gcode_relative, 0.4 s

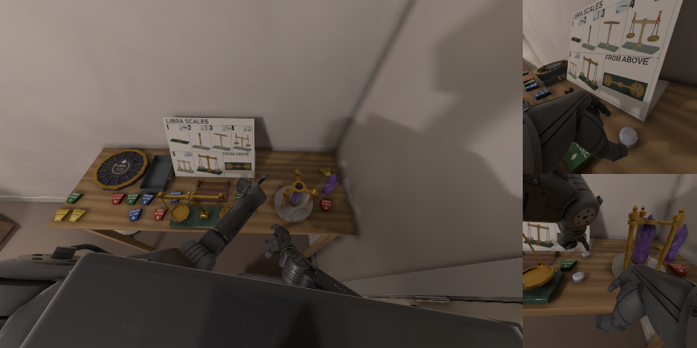R 316 6 71, 16 59 -80, 96 -26 0, 28, tips 13 11 104, 13 67 106, 5 37 62, -8 33 56, -18 33 50. L 541 132 59, 47 -18 -87, -36 -93 -1, 35, tips 12 -7 104, 13 -72 106, 5 -36 63, -8 -34 56, -18 -32 50. Base. Head 8 56. Camera 123 10 777, 56 8 -83, 15 -99 0

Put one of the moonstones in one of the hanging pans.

T1 G91 G1 X0.0 Y0.0 Z0.0 A0.0 B0.0 C0.0 S28.7
T2 G91 G1 X14.2 Y-6.6 Z-32.2 A-0.5 B0.0 C0.5 S30.6
T2 M100 (thumb) 0.4 -4.4 0.0
T2 M100 (index) 0.1 3.3 0.0
T2 M100 (middle) -1.0 0.6 0.5
T2 M100 (ring) 0.0 0.0 -1.0
T2 M100 (little) 0.8 0.0 -0.1
